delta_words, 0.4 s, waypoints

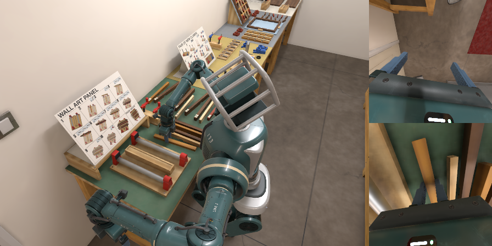R -90 1040 984, 1 100 0, 40 0 92, 23. L -227 830 343, 0 100 1, 78 0 -63, 110. Base. Camera 1059, 0 68 73, 100 -1 0

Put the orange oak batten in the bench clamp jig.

R left 3 up 33 near 2 tipaway 0 close 23 B500500500
